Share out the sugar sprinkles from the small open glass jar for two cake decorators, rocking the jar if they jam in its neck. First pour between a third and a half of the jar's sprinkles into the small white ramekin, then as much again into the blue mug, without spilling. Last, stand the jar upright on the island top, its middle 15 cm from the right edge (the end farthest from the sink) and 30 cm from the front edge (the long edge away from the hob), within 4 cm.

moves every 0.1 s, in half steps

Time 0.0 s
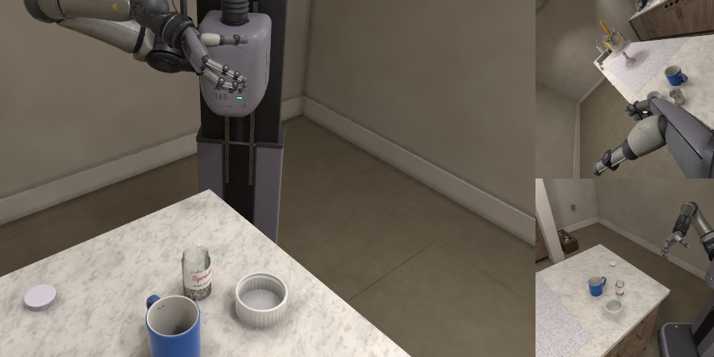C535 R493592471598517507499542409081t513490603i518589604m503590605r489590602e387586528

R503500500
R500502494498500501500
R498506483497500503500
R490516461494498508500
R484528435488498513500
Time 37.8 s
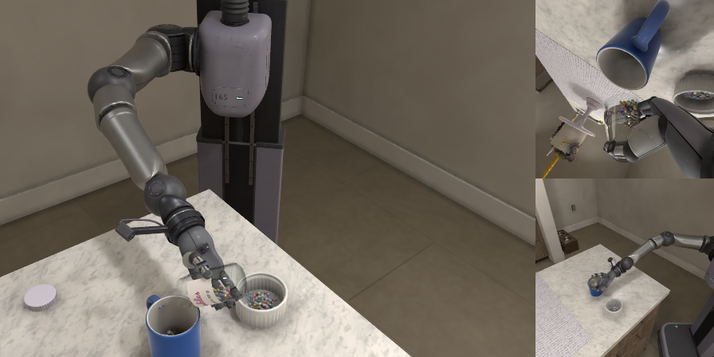C535 R488639377540466415541590484039t514513604i518563605m503566606r490566602e430612483

R482496497542482493500
R486498499546480495500
R494500502544482499500
R503500503525490513500t501531491i499482495m500488497
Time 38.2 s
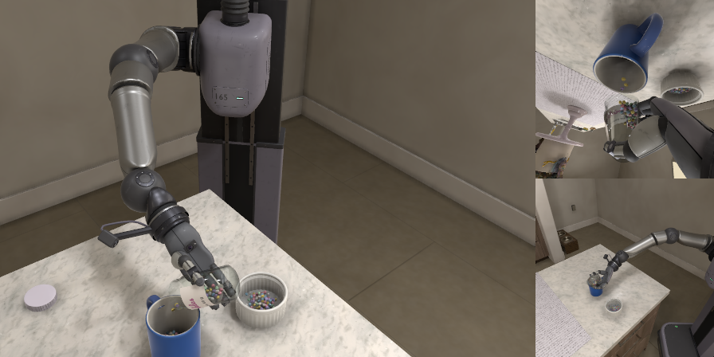C535 R486639376548484414545589508039t514513604i518563605m503566606r490566602e442603483

R510498502505500527500
R513496502490508538500
R513494502482510544500
R513496502478510545500
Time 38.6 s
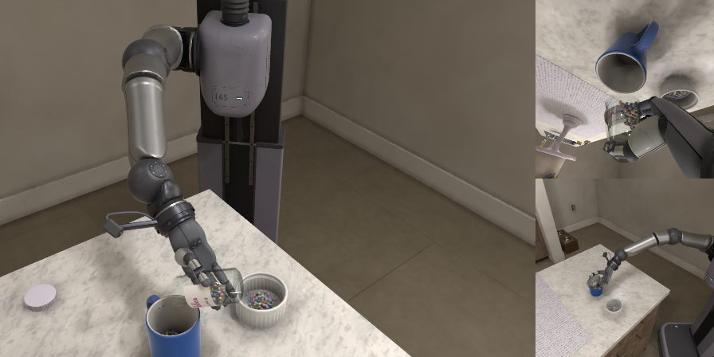C535 R487640376549492413529595508039t514513604i518563605m503566605r489566602e448599483

R508496501478508545500
R508498501477506546500
R508498501477504546500
R508500501475502545500
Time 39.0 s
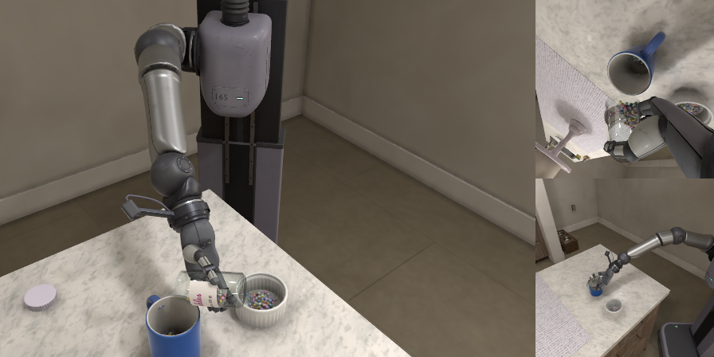C535 R488640376548493412508600496039t514513604i518563605m503566605r489566602e454595485

R507502502479502539500
R504500502485500529500
hold
hold
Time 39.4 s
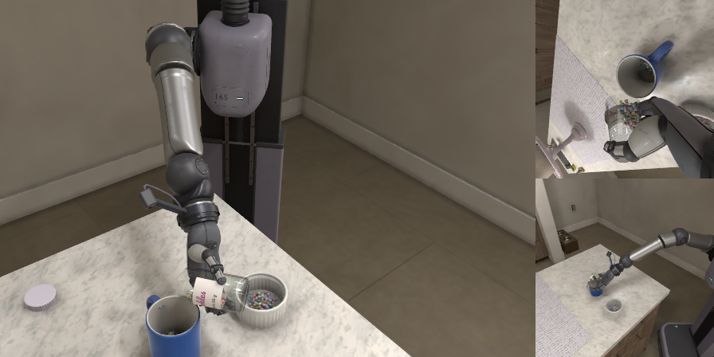C535 R489640375549493413488598485039t514513604i518563605m503566605r489566602e458594486

hold
hold
hold
hold
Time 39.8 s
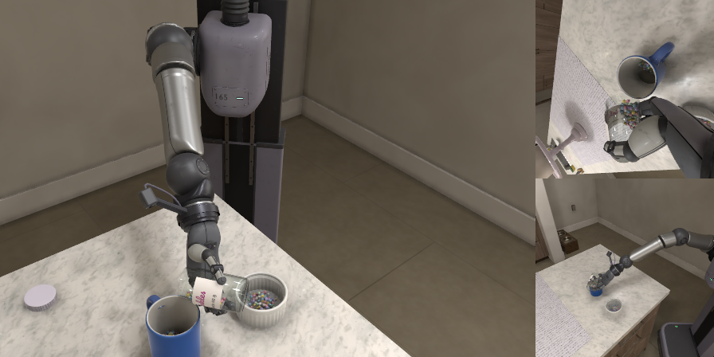C535 R489640375549493413487598485039t514513604i518563605m503566605r489566602e458594486

hold
R503496503500500503500
R503494503501500510500
R501490504503500519500
R498484507502498527500
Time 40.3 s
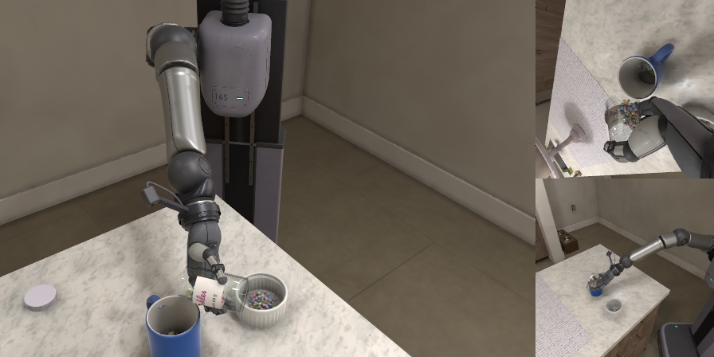C535 R489640375549496413483597485039t514513604i518563605m503566605r489566602e460594487

R488478513499494535500
R477474520495488541500
R464470528492482543500
R455470536490478543500
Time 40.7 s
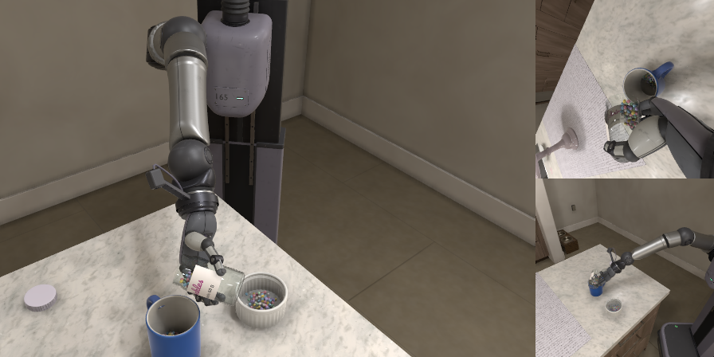C535 R487637378553505416464592483039t514513604i518563605m503566605r489566602e463590490

R450472540488474542500
R447474543488472542500
R449480541487472543500
R449486541487472543500
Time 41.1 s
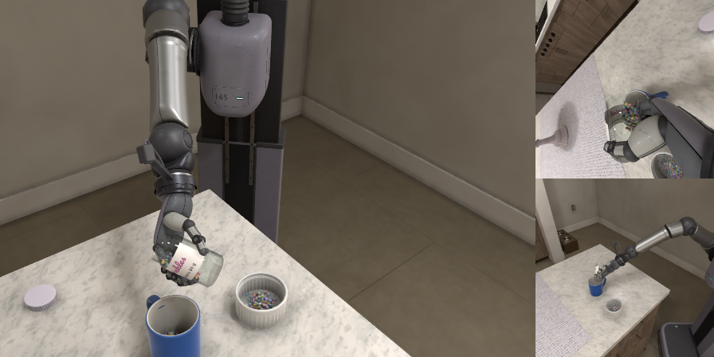C535 R478633384563513423448580471039t514513604i518563605m503566605r489566602e455580493

R450492543485472541500
R450494543485470541500
R450494543485470541500
R449494541485470541500
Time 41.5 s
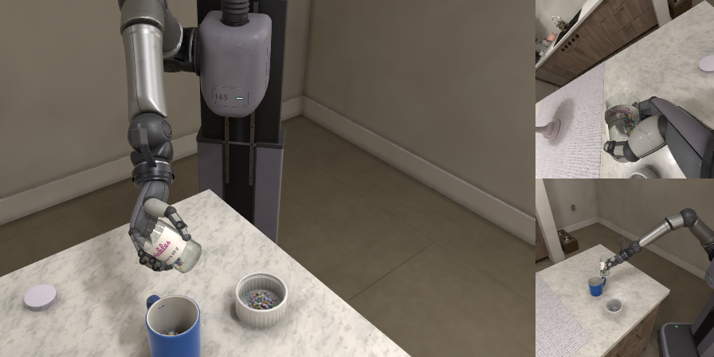C535 R470633390570523432437564456039t514513604i517563605m503566605r489566602e444574496

R449494541487472543500
R451496542487472543500
R451494542487472543500
R450496543485472541500
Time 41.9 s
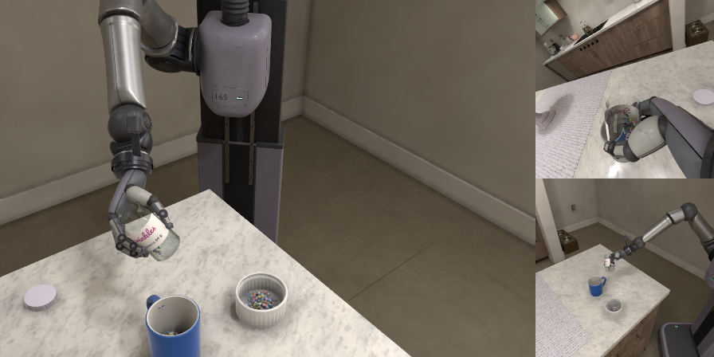C535 R462633397573535441432544442039t514513604i517563605m503566605r489566602e434571500

R449500541485472541500
R450508543485472541500
R451524542485472541500
R453544540487472540500
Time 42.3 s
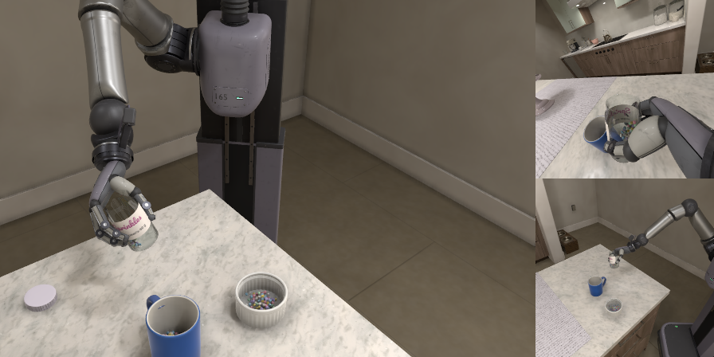C535 R454634404572547449434524429039t514513604i517563605m503566605r489566602e424570505

R454570539487472540500
R456592538488474539500
R462606535489476536500e457546481
R468610530491480529500e468550475
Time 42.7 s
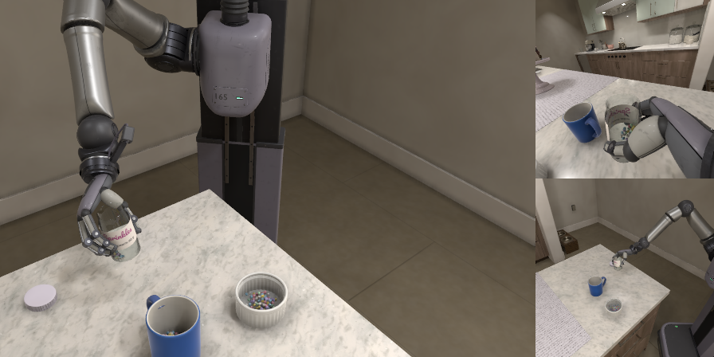C535 R446647409568558456442505419039t514513604i517563605m503566605r489566602e416575504

R477604522493486522500
R487594516496490514500
R493576511
R498556507
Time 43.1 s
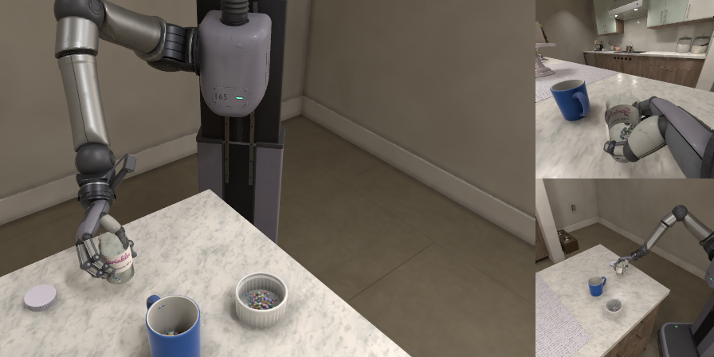C535 R443663412565563458448497415039t514513604i517563605m503566605r489566602e413583500

R500536503
R501520502
hold
hold
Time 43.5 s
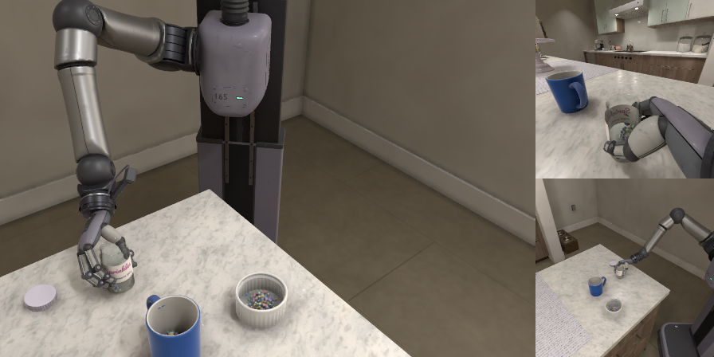C535 R443668412565564458448497415039t514513604i517563605m503566605r489566602e412586498

hold
Rt501523495i500486497m501491498r500497500
Rt500508499i500495499m500497499r500499500
Rt500499500i500501500m500501500r500501500
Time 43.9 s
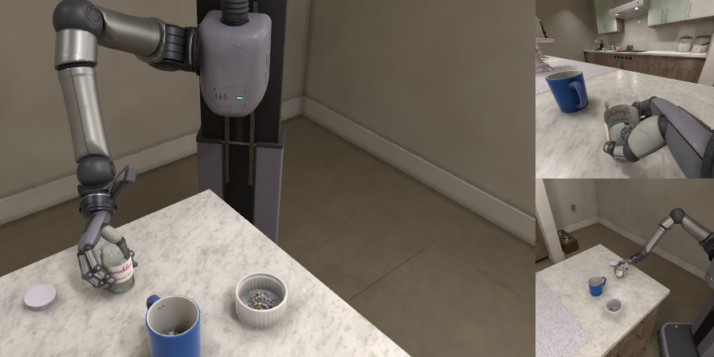C535 R443668412565564458448497415041t514511604i518563605m503566605r489566602e412586498

Rt500498500i500502500m500502500r500502500
Rt500498500i500503500m500503500r500504500
Rt500497500i500504500m500504500r500505500
R503498500498500501500t500489500i500512500m500511500r500512500
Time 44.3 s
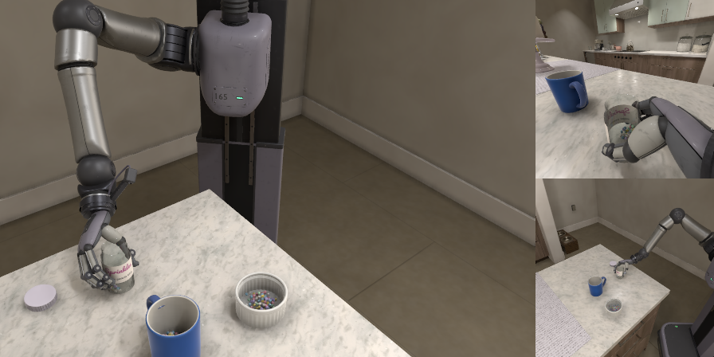C535 R443668412565564458448497415046t514509604i518566605m503569605r489569602e413586498

Rt499486500i500515500m500515500r500513500
Ri500513500m500511500r500511500
Rt499495500i500508500
hold
hold
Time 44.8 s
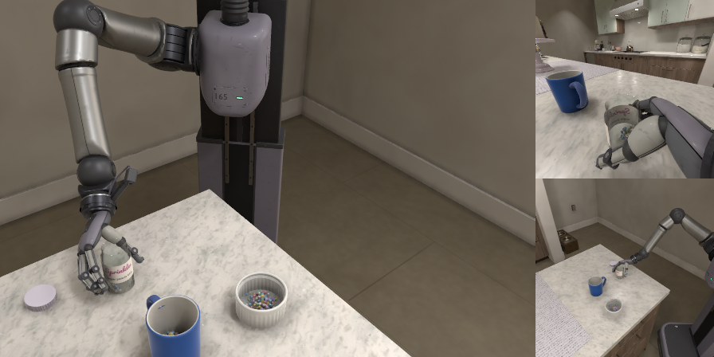C535 R443668412565564458448497415075t512496605i518583605m503583606r489583602e413586497

R503498503
R500494503
R495486507
R489472509
R483456514
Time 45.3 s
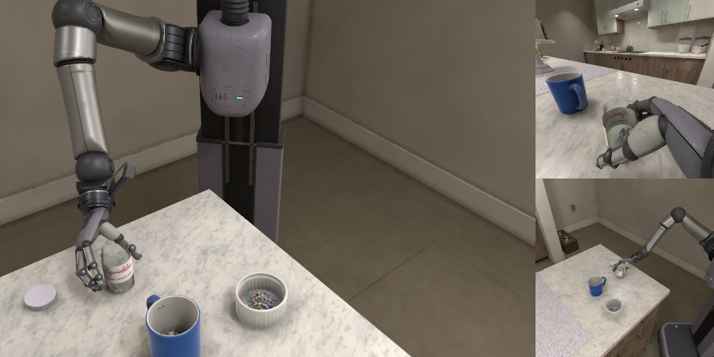C535 R442666413565564458448497415075t512496605i518583605m503583606r489583602e412585499

R474434519
R467416523
R462398527
R461390528
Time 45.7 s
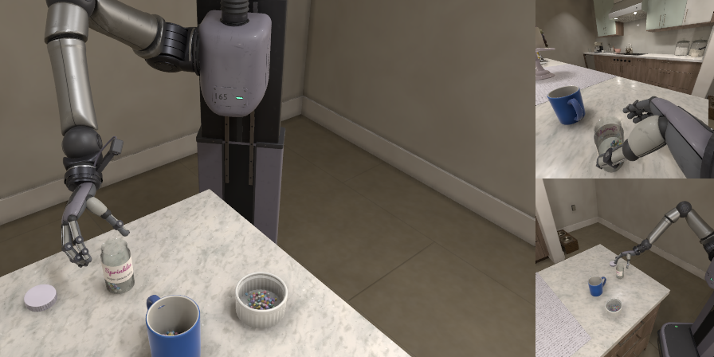C535 R437655416565564458448496415075t512496605i518583605m503583606r489583602e407579507

R464392526
R470402523
R477424520
R485446513
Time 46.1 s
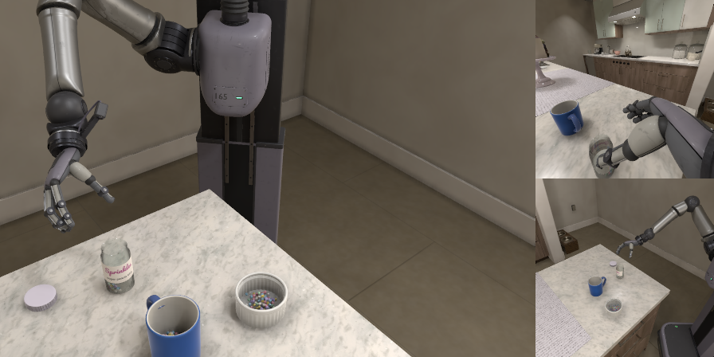C535 R431639420564564458448496415075t512496605i518583605m503583606r489583602e403573519

R491468508
R497482503
hold
hold
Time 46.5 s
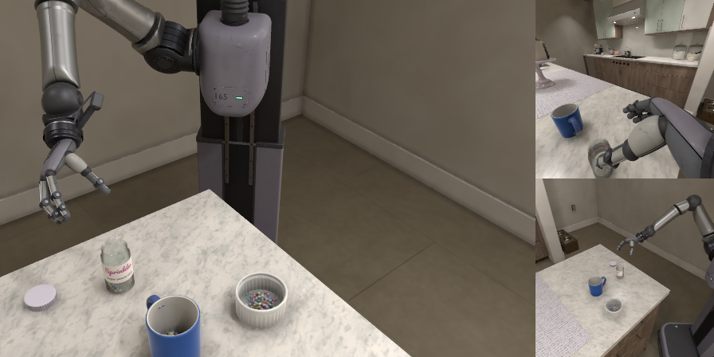C535 R430636420564564458448497415075t512496605i518583605m503583606r489583602e402572522

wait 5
R504498499
hold
hold
hold
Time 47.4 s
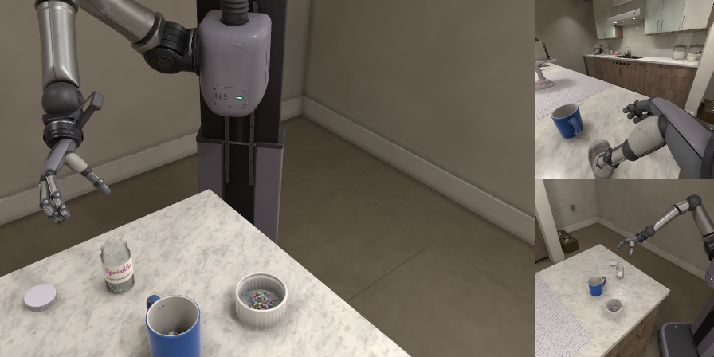C535 R430635420565564458448496415075t512496605i518583605m503583606r489583602e402572521

R501500502
hold
hold
hold
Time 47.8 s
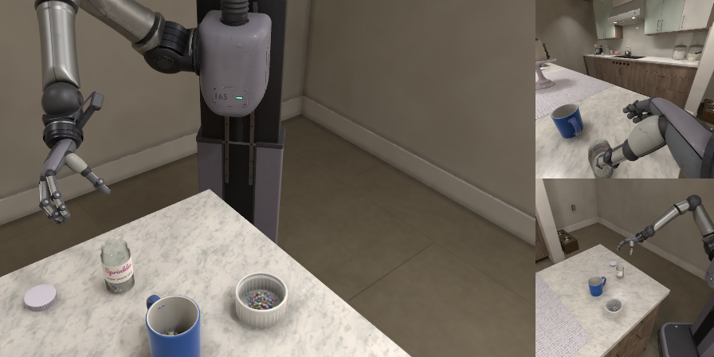C535 R430636420565564458448496415075t512496605i518583605m503583606r489583602e402572521

hold
R503498500
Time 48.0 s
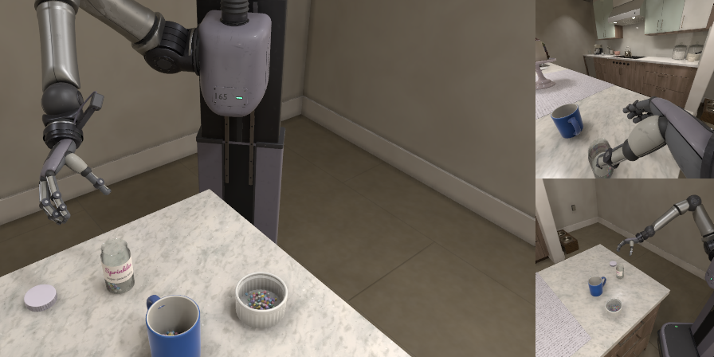C535 R430636420564564458448496415075t512496605i518583605m503583606r489583602e402572521

done
